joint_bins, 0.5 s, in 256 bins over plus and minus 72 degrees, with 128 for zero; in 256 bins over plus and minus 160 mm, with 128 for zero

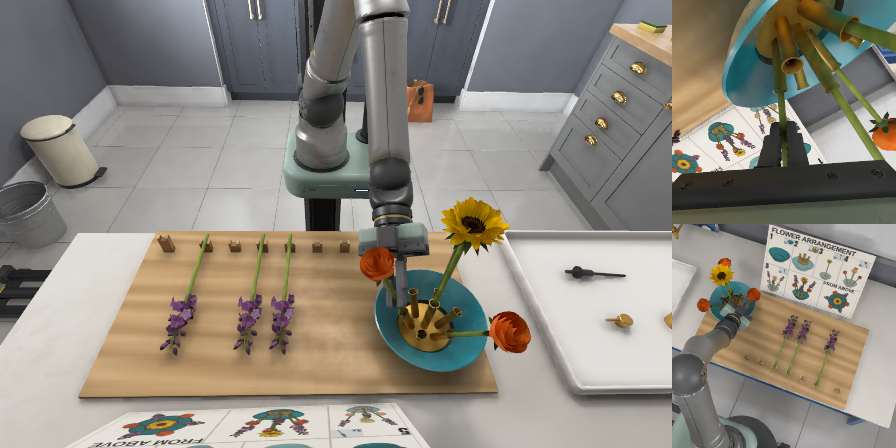R joints -28 21 -8 132 29 -37 15, 581 131 118, 89 0 -45, 20 90 40, 6. Torso joints 430. Camera 868 17 593, -69 3 -72, 1 100 3

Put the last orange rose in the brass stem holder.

128 132 129 128 128 125 130 1 128
